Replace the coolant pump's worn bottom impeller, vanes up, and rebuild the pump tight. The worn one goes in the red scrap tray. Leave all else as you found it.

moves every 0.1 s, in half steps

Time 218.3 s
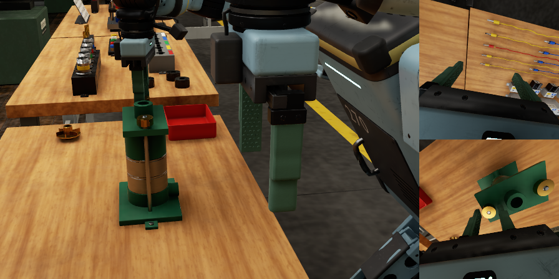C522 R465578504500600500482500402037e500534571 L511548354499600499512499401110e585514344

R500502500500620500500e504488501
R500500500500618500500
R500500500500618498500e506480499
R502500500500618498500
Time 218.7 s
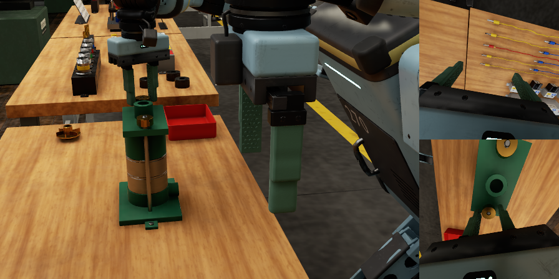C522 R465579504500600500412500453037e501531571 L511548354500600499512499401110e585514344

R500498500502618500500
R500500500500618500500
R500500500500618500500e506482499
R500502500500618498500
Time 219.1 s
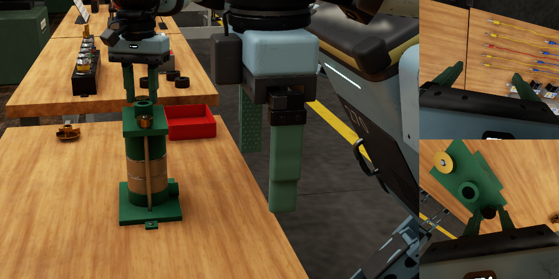C522 R465579504500600500408500540037e502527571 L511548354499600499512499401110e585514344

R500500500500618500500
R500500500502618500500e507480495
R500500500502618498500
R500500500500618498500
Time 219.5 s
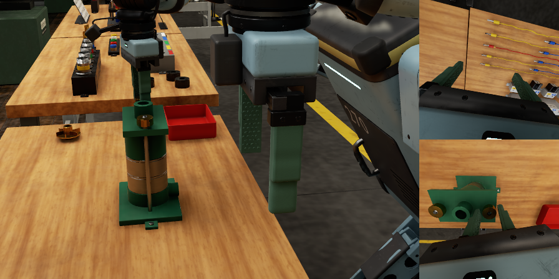C522 R465579504500600500473500596037e503524570 L511548354500600499512499401110e585514344

R500500500500620500500e509478498
R500500500500618500500
R500500500502618500500
R500502500502618498500e510476492
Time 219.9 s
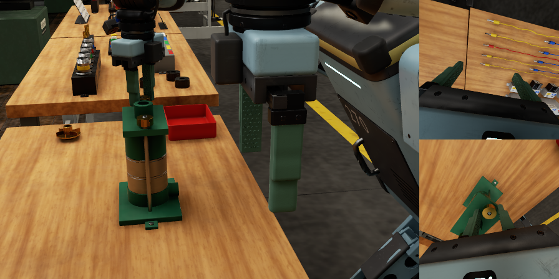C522 R465579504500600500559500581037e505519569 L511548354499600499512499401110e585514344

R500500500500618500500
R500498500500616500500
R500500500500602498487
R500500500500520500500e496508501
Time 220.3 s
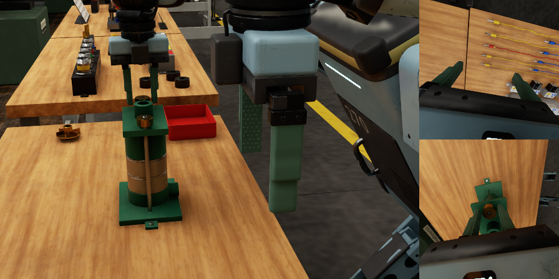C522 R465579504500600500600500510033e507514567 L511548354499600499512499401110e585514344

R500500500500430500500
R500500500500388500492
R500500500498382502500
R498500500498380502500
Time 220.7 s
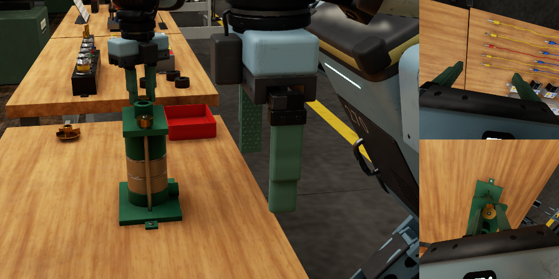C522 R465579504500600500572500570028e505520570 L511548354499600499512499401110e585514344

R498500500500380502504
R498500500498382502500
R498500500498382502500e495516505
R498500500498382502500
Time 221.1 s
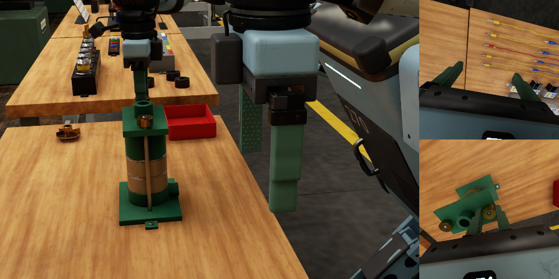C522 R465579504500600501489499599028e503525570 L511548354499600499512499401110e585514344

R498500500498384502500
R498498500498386502500
R498498498498390500500e500504502
R498498498498388500500
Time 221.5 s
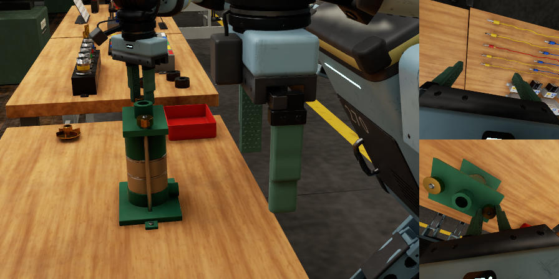C522 R465579504500600501418499557028e502528571 L511548354499600499512499401110e585514344

R498498498498384500500e499508504
R498498500498382500500
R498498498498382500500
R498498498498384500500e497514503
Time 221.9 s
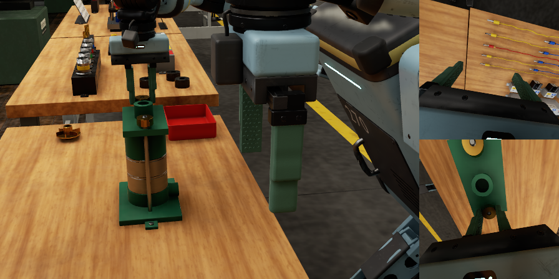C522 R465579504499600501404500472028e501531571 L511548354499600499512499401110e585514344

R498496498498384500500
R498496498498382500500
R500494498498380500500e498510502
R500494498498382500500
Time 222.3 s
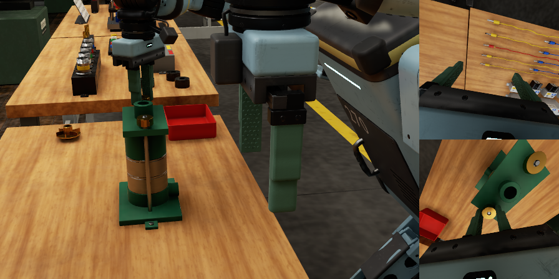C522 R465579504500600500462500408028e500534571 L511548354499600499512499401110e585514344

R498492498498382500500
R498492500498382500500e497508497
R498492500498386500500e498502498
R498492500498422502500
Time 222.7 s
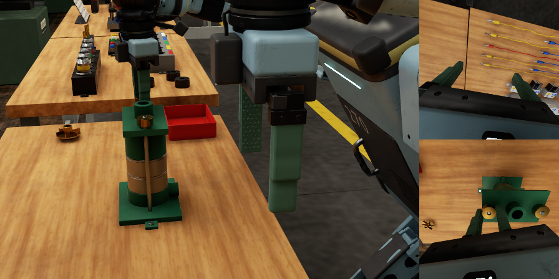C522 R465579504501600501547500412028e499536571 L511548354499600499512499401110e585514344

R498492498498468502500
hold
hold
R500500500500500500500
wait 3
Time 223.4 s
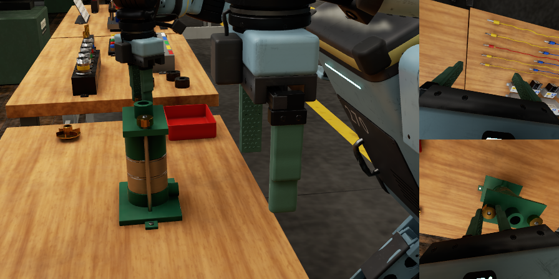C522 R465579504500600500559500420028e499537571 L511548354499600499512499401110e585514344

R500500500500508500510
R500496498500550500509e508474502
R500494500500592500500
R500496500500612500500e508476502
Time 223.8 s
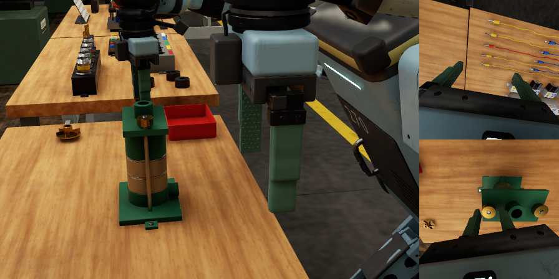C522 R465578504500600500528500404037e500533571 L511548354499600499512499401110e585514344

R500500500500616500500
R500500500500616500500e506480499
R500500500500618500500
R500500500500614500500
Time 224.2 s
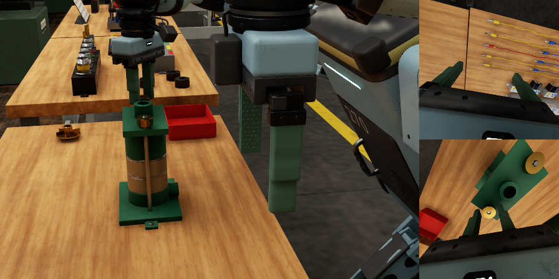C522 R465578504500600500442500418037e502529571 L511548354500600499512499401110e585514344

R500502500500610500500
R500502500500612498500
R500500500500614498500
R500500500500618500500
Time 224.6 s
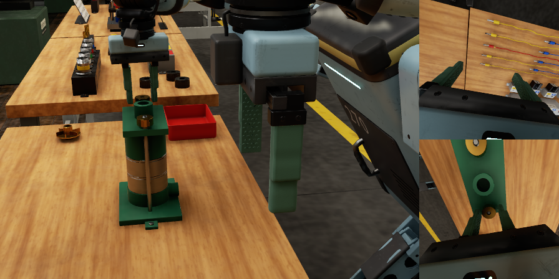C522 R465578504500600500401500489037e502527571 L511548354499600499512499401110e585514344

R500500500500618500500
R500500500500618500500e507478495
R500500500502618500500
R500500498502616498500
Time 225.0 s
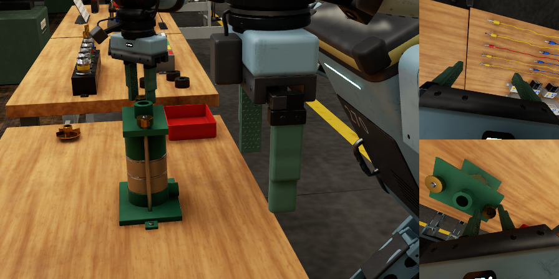C522 R465578504500600500430500571037e504523570 L511548354499600499512499401110e585514344

R500500500500618498500
R500502500500618500500e509478496
R500500500500616500500
R500500500500618500500
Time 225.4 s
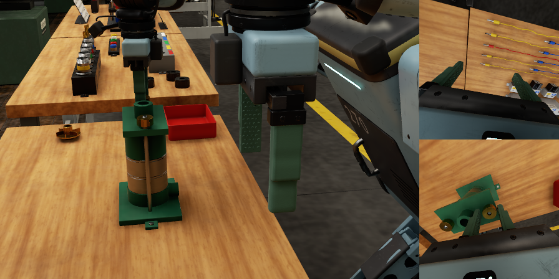C522 R465578504500600500512500599037e505519569 L511548354499600499512499401110e585514344

R500500500502618500500e510474490
R500502500502618498500
R500500500500618498500
R500500500500618500500
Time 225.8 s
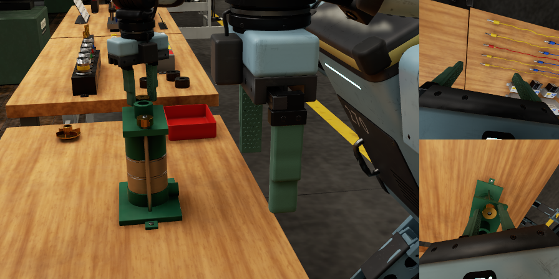C522 R465578504500600500585500553037e507514567 L511548354499600499512499401110e585514344

R500500500502614500487e513472487
R502502500500546500500e495508503
R500498500500452500500e479546520
R500500500498396500492
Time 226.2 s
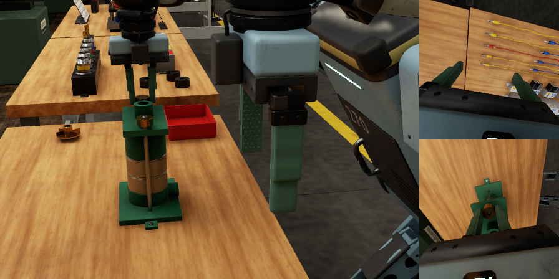C522 R465578504500600501597500526029e507516568 L511548354499600499512499401110e585514344

R500500500498380500500
R498500500500380500500
R498498500498382500504
R500500500498382500500e494518507
